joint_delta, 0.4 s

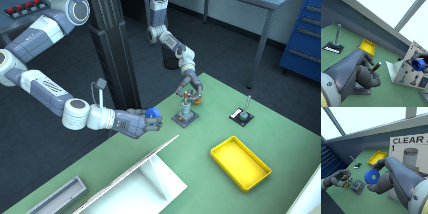R joints 74 75 -101 84 139 -45 -12, 506 -216 200, -15 80 -58, 98 18 0, 46, tips 14 15 124, 24 76 125, 6 77 125, -10 43 56, -22 42 51. L joints -2 -7 -13 100 45 -28 28, 474 -25 120, 24 -90 -36, -97 -26 0, 14, tips 17 -25 106, 18 -66 108, 6 -43 74, -10 -40 66, -21 -39 60. Torso joints 621. Base. Camera 907 -473 751, -55 41 -73, 66 75 -7

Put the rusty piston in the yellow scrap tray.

R500500500500500500500485t504534491i498483496m500482494r500499500l501500500 L501499501500502499498494t500493500i500504500m500500500r500500500l500500499 B500500500
